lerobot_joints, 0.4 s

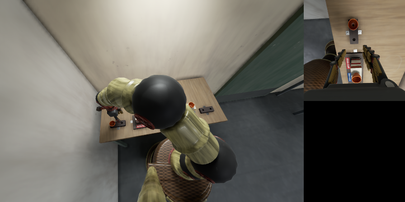R joints -59 9 33 95 -1 44 138, 303 456 989, 0 -1 -100, 98 21 0, 61. Torso joints 249. Camera 40 200 1722, 49 2 -87, 5 -100 0
{"j1.pos": -59.4, "j2.pos": 8.8, "j3.pos": 32.9, "j4.pos": 94.8, "j5.pos": -0.8, "j6.pos": 43.8, "j7.pos": 137.8, "grip.pos": 46, "t1.pos": 248.7}

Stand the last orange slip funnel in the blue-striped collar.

{"j1.pos": -64.6, "j2.pos": 19.2, "j3.pos": 32.5, "j4.pos": 85.6, "j5.pos": -0.2, "j6.pos": 42.5, "j7.pos": 142.6, "grip.pos": 46, "t1.pos": 248.7}
